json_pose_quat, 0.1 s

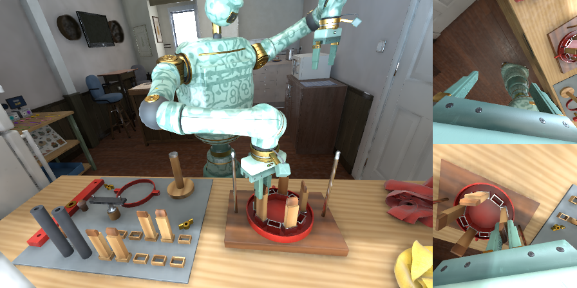R 542 -249 161, -1 -1 -100, -14 -99 1, 13. L 398 256 427, 0 0 -100, 0 -100 0, 110. Base. Camera 819 -569 543, -74 49 -47, 59 80 -9
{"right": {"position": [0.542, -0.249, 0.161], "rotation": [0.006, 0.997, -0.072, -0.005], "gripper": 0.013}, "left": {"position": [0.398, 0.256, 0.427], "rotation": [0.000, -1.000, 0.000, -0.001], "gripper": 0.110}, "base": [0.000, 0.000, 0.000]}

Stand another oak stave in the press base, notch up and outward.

{"right": {"position": [0.542, -0.250, 0.144], "rotation": [0.006, 0.997, -0.072, -0.003], "gripper": 0.000}}
